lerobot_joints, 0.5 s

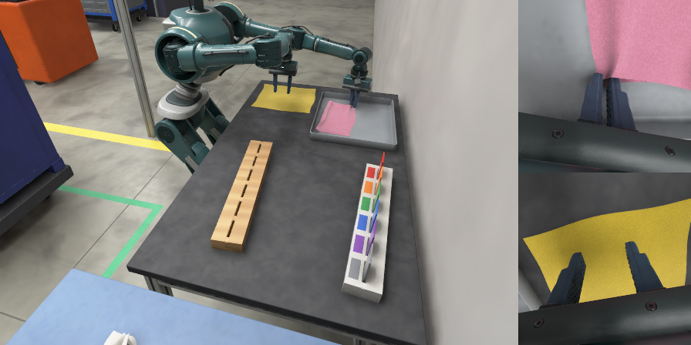R joints 98 3 -97 100 -83 82 5, 343 71 86, -1 -1 -100, -100 -2 1, 47. L joints 82 5 -81 25 79 -86 -84, 647 159 18, 0 0 -100, -97 23 0, 7. Torso joints 318. Base. Camera 615 -1196 654, -22 75 -62, 96 28 0
{"right_j1.pos": 98.0, "right_j2.pos": 3.1, "right_j3.pos": -97.3, "right_j4.pos": 100.4, "right_j5.pos": -82.9, "right_j6.pos": 82.1, "right_j7.pos": 4.9, "right_grip.pos": 42, "left_j1.pos": 81.7, "left_j2.pos": 5.3, "left_j3.pos": -81.3, "left_j4.pos": 24.7, "left_j5.pos": 79.2, "left_j6.pos": -85.6, "left_j7.pos": -84.2, "left_grip.pos": 6, "t1.pos": 318.1, "forward.pos": 0.0, "left.pos": 0.0, "turn_left.pos": 0.0}

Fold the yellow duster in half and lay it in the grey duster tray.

{"right_j1.pos": 98.0, "right_j2.pos": 3.1, "right_j3.pos": -97.3, "right_j4.pos": 100.4, "right_j5.pos": -82.9, "right_j6.pos": 82.1, "right_j7.pos": 4.9, "right_grip.pos": 42, "left_j1.pos": 84.4, "left_j2.pos": 12.4, "left_j3.pos": -79.5, "left_j4.pos": 40.1, "left_j5.pos": 79.2, "left_j6.pos": -91.6, "left_j7.pos": -76.4, "left_grip.pos": 25, "t1.pos": 318.2, "forward.pos": -0.2, "left.pos": -0.1, "turn_left.pos": 0.0}
